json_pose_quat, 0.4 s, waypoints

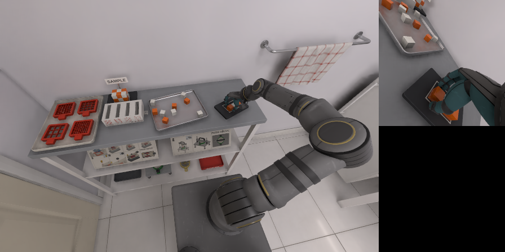R 502 -160 34, 1 1 -100, 91 40 1, 38, tips 12 14 104, 18 64 105, 3 64 105. Base. Camera 12 145 596, 58 -11 -81, -18 -98 0
{"arm": {"position": [0.502, -0.160, 0.034], "rotation": [0.002, 0.546, 0.838, 0.006], "gripper": 0.038, "thumb": [0.012, 0.014, 0.104], "index": [0.018, 0.064, 0.105], "middle": [0.003, 0.064, 0.105]}, "base": [0.000, 0.000, 0.000]}

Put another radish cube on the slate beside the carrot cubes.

{"arm": {"position": [0.527, -0.136, 0.076], "rotation": [0.001, 0.582, 0.813, 0.005], "thumb": [0.013, 0.014, 0.104]}}
